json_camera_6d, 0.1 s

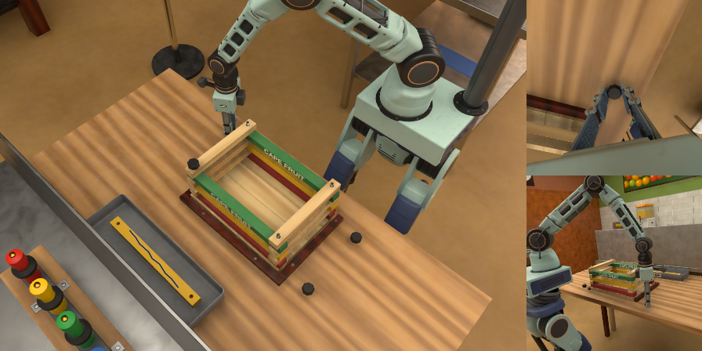R -102 -145 1492, 1 58 81, 19 -80 57, 28. Base. Camera 1154, -1 -58 -81
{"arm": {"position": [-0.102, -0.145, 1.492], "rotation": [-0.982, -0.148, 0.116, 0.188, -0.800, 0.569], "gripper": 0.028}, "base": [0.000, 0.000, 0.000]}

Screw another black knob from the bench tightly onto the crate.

{"arm": {"position": [-0.102, -0.156, 1.477], "rotation": [-0.983, -0.145, 0.114, 0.184, -0.801, 0.570], "gripper": 0.000}, "base": [0.000, 0.000, 0.000]}
